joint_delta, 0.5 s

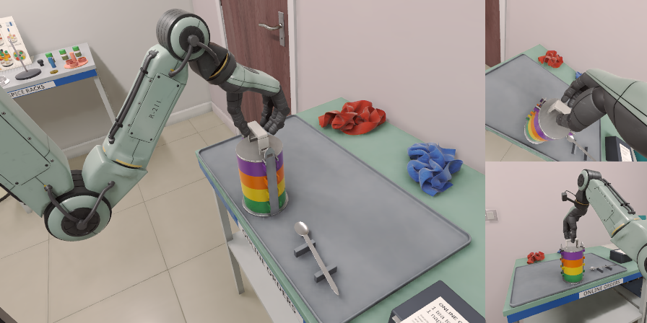R joints 12 5 132 0 -100 4, 531 -75 231, 1 3 -100, 97 -26 0, 30, tips 20 32 149, 27 81 150, 5 80 150, -16 78 145. Torso joints 772. Base. Camera 129 -539 604, 48 63 -61, 73 -67 -12

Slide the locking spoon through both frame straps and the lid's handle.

R500513509500478500505t500498500i500502500m500503500r500505500 B500500500
